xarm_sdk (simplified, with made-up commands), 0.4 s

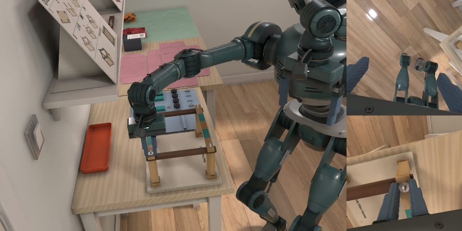R 628 -184 157, 0 0 -100, 82 -57 0, 16. L 450 214 398, 0 0 -100, 0 -100 0, 110. Base. Camera 1086 547 840, -51 -66 -55, -76 65 -8
right.set_servo_cartesian([628.0, -183.8, 157.0, 180.0, 0.0, 55.1])
right.set_gripper_position(126)
left.set_servo_cartesian([449.6, 213.8, 398.1, 179.9, -0.1, 0.0])
left.set_gripper_position(850)
base.move(0.0, 0.0, 0.0)

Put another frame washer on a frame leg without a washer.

right.set_servo_cartesian([628.0, -183.7, 156.9, 179.9, 0.0, 55.1])
right.set_gripper_position(219)
base.move(0.1, -0.1, 0.0)
